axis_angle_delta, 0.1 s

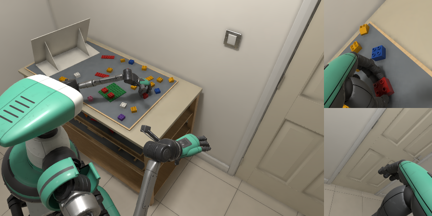R 469 -356 330, 27 0 -96, 96 1 27, 96, tips 15 -12 123, 21 106 124, 4 106 125, -13 107 122, -28 104 102. L 660 262 32, 0 0 -100, -99 -17 0, 30, tips 15 -23 125, 23 -68 126, 6 -68 125, -10 -40 66, -21 -39 60. Base. Camera 100 -685 1071, 41 55 -73, 82 -57 2

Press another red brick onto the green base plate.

right position: 0.0 0.0 0.0
left position: 0.0 0.0 0.0; gripper: 1.2; thumb: 0.2 -2.4 -0.7; index: -0.1 1.2 -0.4; middle: 0.0 0.9 -0.4; ring: 0.0 0.0 -0.3; little: 0.1 0.0 -0.3
base: 0.0 0.0 0.0
